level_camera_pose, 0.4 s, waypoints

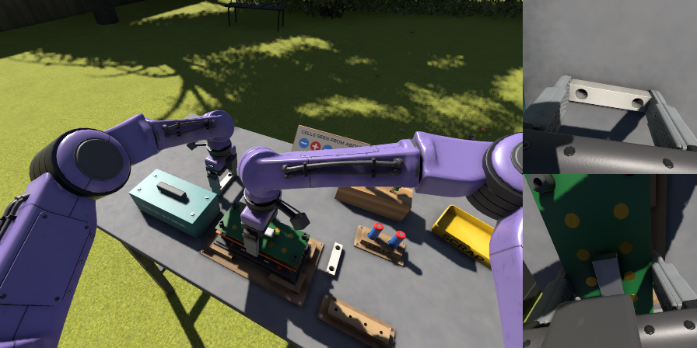R 2 492 287, 0 100 0, 45 0 89, 85. L -118 556 516, 0 100 0, 45 0 89, 85. Base. Head 3 45. Camera 571, 0 71 70, 100 0 0
R500623322500600500545500589085 L470639379500600500545500589085 B500500500 E500500

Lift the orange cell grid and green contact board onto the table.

R500618322500600500545500589079 L470639379500600500545500589078
